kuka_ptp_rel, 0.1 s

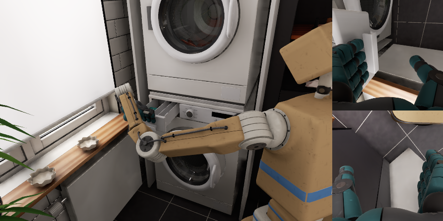R joints 2 5 115 5 -110 -87, 373 -258 493, 0 0 -100, 0 100 0, 156, tips 0 -96 181, 43 93 184, 14 93 184, -14 93 184, -43 93 184. L joints 43 59 71 70 -98 -43, 641 493 785, 28 -27 -92, -67 64 -39, 102, tips 0 66 180, 43 -62 184, 14 -62 184, -14 -62 184, -43 -62 184. Torso joints 293. Camera -418 663 1424, 85 -25 -46, -31 -95 -5

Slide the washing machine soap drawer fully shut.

L: PTP_REL {A1 1.32, A2 -1.47, A3 -0.84, A4 -1.44, A5 -0.01, A6 -0.14}
L: GRIP(102.7)
